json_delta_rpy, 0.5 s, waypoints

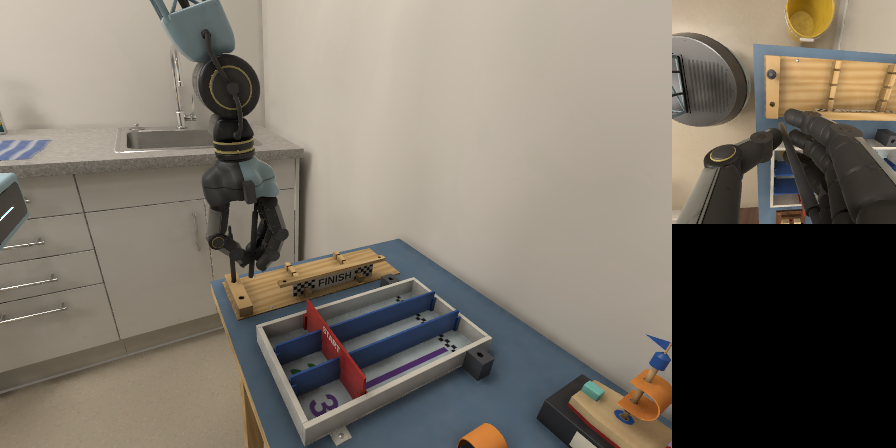R 513 51 911, 8 0 -100, 99 6 8, 6, tips 0 -14 175, 30 8 177, 0 15 178, -30 10 177. Camera 413 -474 1217, 41 81 -42, 90 -43 6

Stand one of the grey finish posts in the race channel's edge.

{"arm": {"position": {"x": 105.4, "y": -97.0, "z": 15.7}, "rotation": {"roll": -0.4, "pitch": -1.4, "yaw": -0.1}, "grip": 0.00, "thumb": {"thumb_x": 0.0, "thumb_y": 0.4, "thumb_z": 0.2}, "index": {"index_x": 0.0, "index_y": 2.1, "index_z": 1.0}, "middle": {"middle_x": 0.0, "middle_y": -4.4, "middle_z": -1.0}, "ring": {"ring_x": 0.0, "ring_y": 0.5, "ring_z": 1.0}}}
